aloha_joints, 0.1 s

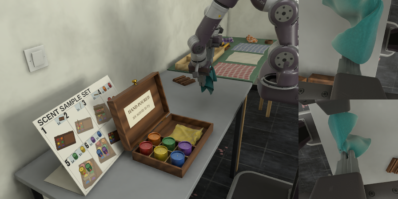R joints -37 16 20 91 1 53 -54, 383 58 260, 0 2 -100, 100 1 0, 3. L joints 8 10 35 106 37 39 -129, 384 149 178, 0 -39 -92, -100 0 0, 2. Torso joints 733. Base. Camera 14 1201 650, 49 -75 -45, -85 -52 -6
[0.141, 0.169, 0.604, 1.848, 0.644, 0.689, -2.254, 0.02, -0.646, 0.276, 0.351, 1.581, 0.014, 0.922, -0.940, 0.03, 0.733, 0.000, 0.000, 0.000]

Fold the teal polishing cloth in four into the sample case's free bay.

[0.140, 0.170, 0.604, 1.848, 0.643, 0.687, -2.253, 0.01, -0.645, 0.275, 0.351, 1.581, 0.015, 0.923, -0.941, 0.01, 0.733, 0.000, 0.000, 0.000]
